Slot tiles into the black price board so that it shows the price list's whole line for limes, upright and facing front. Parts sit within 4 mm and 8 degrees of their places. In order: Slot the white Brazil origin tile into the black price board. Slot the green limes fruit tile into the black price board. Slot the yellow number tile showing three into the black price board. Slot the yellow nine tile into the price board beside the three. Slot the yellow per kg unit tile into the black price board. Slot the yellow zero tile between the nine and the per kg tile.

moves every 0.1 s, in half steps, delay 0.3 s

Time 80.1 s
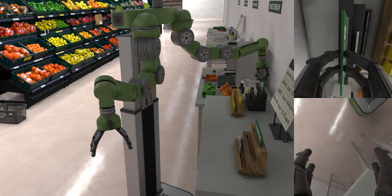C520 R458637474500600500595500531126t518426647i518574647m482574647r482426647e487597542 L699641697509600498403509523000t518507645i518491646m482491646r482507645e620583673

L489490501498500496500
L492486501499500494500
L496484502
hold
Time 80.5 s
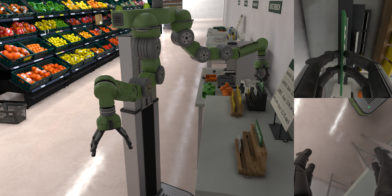C520 R459637474500600500595500531126t518426647i518574647m482574647r482426647e487597542 L698641697510599498403510523000t518507645i518491646m482491646r482507645e620584673

L496494499
hold
hold
L497504500500500503500
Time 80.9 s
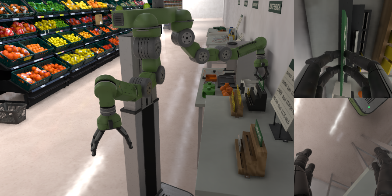C520 R459637474500600500595500531126t518426647i518574647m482574647r482426647e487597542 L698639698512599498403512523000t518507645i518491646m482491646r482507645e618585673

L496508502
L496510502
L497510500502500501500
L498512499502500504500
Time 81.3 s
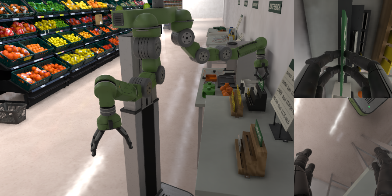C520 R459637474500600500595500531126t518426647i518574647m482574647r482426647e487597542 L698639698511599498403511523000t518507645i518491646m482491646r482507645e618585673

L501516498501500506500
L500516497501500506500
L498516499
Li500513494m500513494r500489495
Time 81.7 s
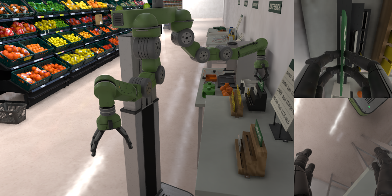C520 R458637474500600500595500531126t518426647i518574647m482574647r482426647e487597542 L698641698509600499403509523000t518507645i518491645m482491646r482507645e619585673

hold
L494514501
L492502501498500499500
L490492500496500495500
